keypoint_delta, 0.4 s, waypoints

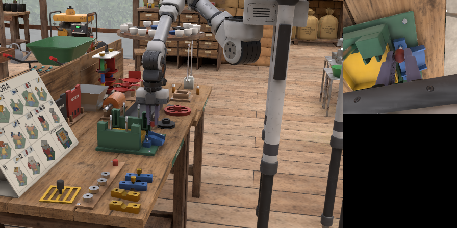R -56 522 1555, 1 100 -1, 98 -1 -18, 17. Base. Camera 1399, 1 30 95, 100 -2 0

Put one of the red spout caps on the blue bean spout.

R502509498515500495483501507 B500500500
